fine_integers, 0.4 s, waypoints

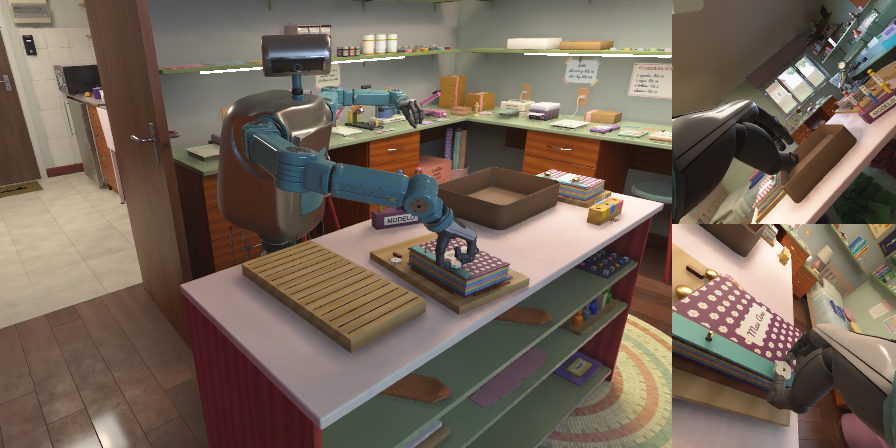R 656 -376 873, 0 0 -100, 80 60 0, 12, tips 17 28 106, 17 65 108, 6 44 68. L 387 515 1038, 45 -50 -74, -49 56 -67, 14, tips 15 -32 124, 21 -61 126, 4 -61 125. Base. Camera 735 -1372 1385, -32 87 -38, 94 34 -3
65637,-37610,87330,14061,28079,76,1155,1715,2771,10644,1741,6487,10815,623,4364,6800,38661,51515,103841,-9647,25381,-9726,1397,1505,-3237,12411,2116,-6137,12565,399,-6131,12480,0,0,0

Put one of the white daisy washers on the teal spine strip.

65641,-37605,86731,14057,28082,77,942,1752,2876,10617,1748,6171,10695,624,4363,6811,38686,51485,103839,-9647,25381,-9726,1386,1494,-3173,12414,2087,-6207,12523,398,-6125,12483,1,-1,0
